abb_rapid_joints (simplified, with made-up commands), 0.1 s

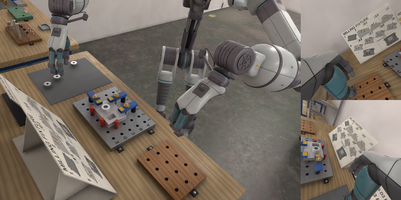R joints -48 47 56 130 65 -59 5, 331 -581 166, 4 1 -100, 100 -4 4, 66, tips 21 17 153, 34 103 155, 9 103 154. L joints 69 25 -61 103 53 -75 22, 666 -85 226, 0 0 -100, -71 71 0, 28, tips 22 -34 153, 34 -82 155, 9 -82 154. Torso joints 562. Camera 1188 -231 755, -76 4 -64, -4 99 12
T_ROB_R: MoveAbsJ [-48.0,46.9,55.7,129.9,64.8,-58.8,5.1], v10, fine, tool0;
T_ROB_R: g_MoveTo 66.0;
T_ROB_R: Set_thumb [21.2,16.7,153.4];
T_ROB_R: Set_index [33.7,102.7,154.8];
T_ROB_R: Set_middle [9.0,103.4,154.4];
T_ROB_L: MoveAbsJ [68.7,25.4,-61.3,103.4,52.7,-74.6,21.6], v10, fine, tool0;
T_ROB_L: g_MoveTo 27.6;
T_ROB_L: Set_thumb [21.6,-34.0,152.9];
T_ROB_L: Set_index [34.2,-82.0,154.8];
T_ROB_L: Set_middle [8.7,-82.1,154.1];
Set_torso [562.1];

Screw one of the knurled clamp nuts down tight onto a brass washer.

T_ROB_R: MoveAbsJ [-47.2,44.7,57.8,123.0,74.5,-59.7,-12.2], v300, fine, tool0;
T_ROB_R: g_MoveTo 49.5;
T_ROB_R: Set_thumb [21.2,24.6,153.4];
T_ROB_R: Set_index [33.7,92.8,154.8];
T_ROB_R: Set_middle [9.0,92.5,154.4];
T_ROB_L: MoveAbsJ [68.7,25.3,-61.4,103.3,52.7,-74.6,21.6], v20, fine, tool0;
T_ROB_L: g_MoveTo 27.5;
T_ROB_L: Set_thumb [21.7,-34.1,152.9];
T_ROB_L: Set_index [34.2,-81.9,154.9];
T_ROB_L: Set_middle [8.7,-82.0,154.2];
